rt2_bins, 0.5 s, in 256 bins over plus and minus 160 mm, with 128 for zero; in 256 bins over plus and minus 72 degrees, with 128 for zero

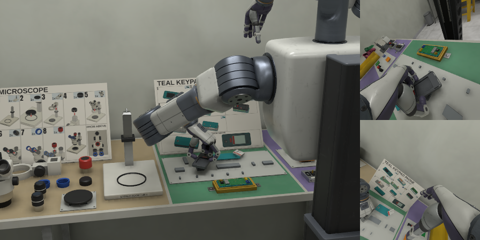R 543 30 1251, 0 0 -100, 100 0 0, 96, tips 15 -12 123, 21 106 124, 4 106 125, -13 107 122, -28 104 102. L 515 206 816, -3 6 -100, 50 87 3, 28, tips 17 -18 107, 16 -77 108, 6 -44 64, -10 -42 57, -22 -42 52. Base. Camera -1024 553 1530, 93 -16 -33, -17 -99 -1

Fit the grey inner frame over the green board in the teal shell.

0 128 128 128 128 128 128 0 128 128 128 128 128 128 128 128 128 128 128 128 128 128 128 94 111 132 127 127 192 221 128 128 128 128 128 128 128 128 128 128 127 127 128 128 127 128 128 128
